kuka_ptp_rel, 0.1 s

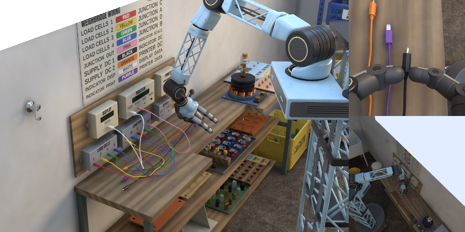R joints 54 77 20 94 91 -53 66, 456 -501 862, -36 -42 -83, -83 54 8, 5, tips 0 -16 159, 30 107 170, 0 12 161, -30 106 170. Torso joints 801. Base. Camera 536 1766 2041, 1 -89 -45, -100 -1 1

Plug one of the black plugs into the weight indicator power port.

PTP_REL {A1 0.25, A2 -2.06, A3 -1.05, A4 2.10, A5 -2.70, A6 0.88, A7 -0.16}
GRIP(0.0)
